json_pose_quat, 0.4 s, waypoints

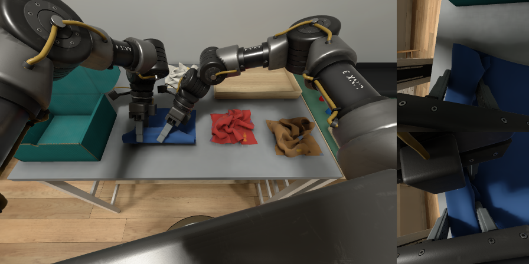R 459 26 36, -34 66 -67, 79 -19 -59, 47. L 476 94 36, -55 23 -80, 79 -19 -59, 47. Base. Head -14 55. Camera 120 -17 513, 56 -14 -82, -24 -97 0
{"right": {"position": [0.459, 0.026, 0.036], "rotation": [0.403, -0.772, -0.491, -0.034], "gripper": 0.047}, "left": {"position": [0.476, 0.094, 0.036], "rotation": [0.272, -0.755, -0.576, 0.153], "gripper": 0.047}, "base": [0.000, 0.000, 0.000], "head": [-0.243, 0.961]}

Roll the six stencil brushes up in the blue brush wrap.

{"right": {"rotation": [0.401, -0.772, -0.491, -0.036], "gripper": 0.045}, "left": {"position": [0.480, 0.092, 0.041], "rotation": [0.271, -0.755, -0.577, 0.151], "gripper": 0.068}}
